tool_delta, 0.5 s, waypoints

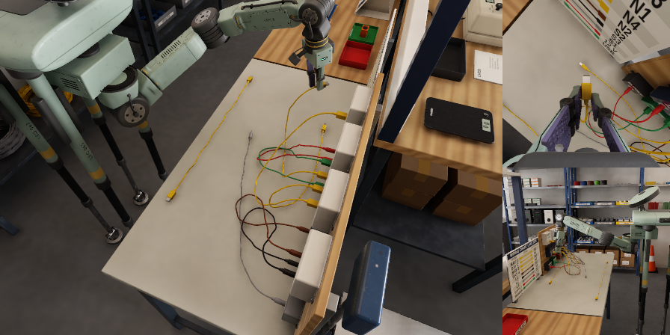R 211 613 811, 20 98 8, 37 0 -93, 16. Base. Camera 1664, 0 79 61, 100 0 0

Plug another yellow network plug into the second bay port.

R410617418493499532484
